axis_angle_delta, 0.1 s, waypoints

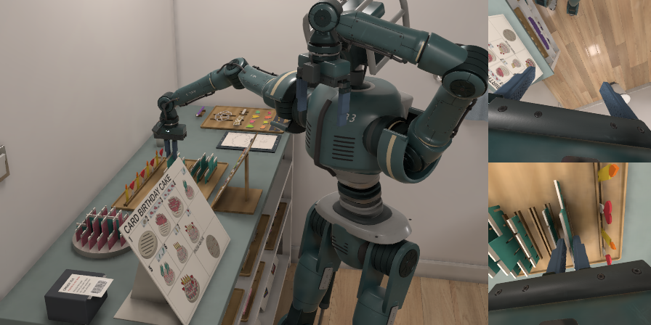R 143 -766 71, -1 -1 -100, 63 -78 0, 13. L 314 161 540, 0 0 -100, 0 100 0, 110. Base. Camera 1218 1054 1001, -56 -72 -42, -79 62 -1

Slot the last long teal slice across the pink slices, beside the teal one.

right position: 0.0 0.0 -0.1; rotation: 0.65 0.18 -0.74 0.7
left position: 0.0 0.0 0.0
base: 0.0 0.0 0.0
